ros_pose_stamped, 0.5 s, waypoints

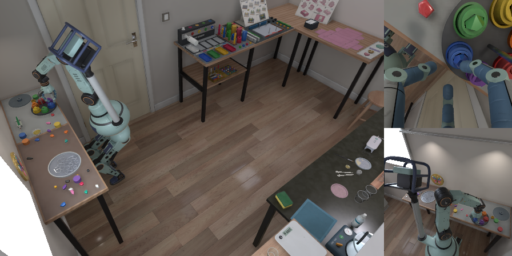R 212 -221 74, 0 0 -100, 16 -99 0, 41, tips 0 -28 146, 25 15 148, -25 14 146. Base. Camera 294 1712 1411, -42 -56 -71, -80 59 1
pose: {position: {x: 0.2118, y: -0.2210, z: 0.0744}, orientation: {x: 0.997, y: 0.083, z: 0.001, w: 0.002}}
gripper: {position: 0.0414}
thumb: {thumb_x: 0.0000, thumb_y: -0.0282, thumb_z: 0.1464}
index: {index_x: 0.0253, index_y: 0.0150, index_z: 0.1481}
middle: {middle_x: -0.0246, middle_y: 0.0144, middle_z: 0.1462}
base: {forward: 0.0000, left: 0.0000, turn_left: 0.000}

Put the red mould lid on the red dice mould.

pose: {position: {x: 0.2119, y: -0.2224, z: 0.0822}, orientation: {x: 0.997, y: 0.083, z: -0.001, w: 0.001}}
gripper: {position: 0.0480}
thumb: {thumb_x: 0.0000, thumb_y: -0.0342, thumb_z: 0.1464}
index: {index_x: 0.0296, index_y: 0.0171, index_z: 0.1465}
middle: {middle_x: -0.0297, middle_y: 0.0174, middle_z: 0.1462}
base: {forward: 0.0001, left: 0.0000, turn_left: 0.000}
